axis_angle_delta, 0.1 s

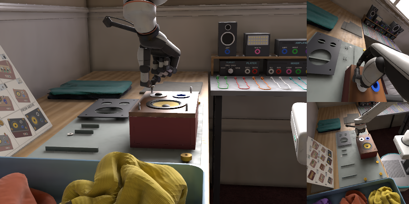R 608 -111 123, 8 -4 -100, -19 -98 3, 2, tips 25 49 155, 26 80 157, 9 64 89, -15 61 79, -31 59 73. Base. Camera 257 999 347, 29 -93 -23, -96 -29 -2

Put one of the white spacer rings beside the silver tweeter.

position: 0.0 0.0 -0.3; gripper: 0.0; thumb: 0.2 1.4 -0.6; index: 0.2 -1.2 -0.6; middle: 0.0 0.0 0.0; ring: 0.0 0.0 0.0; little: 0.1 0.0 0.1
base: 0.0 0.0 0.0
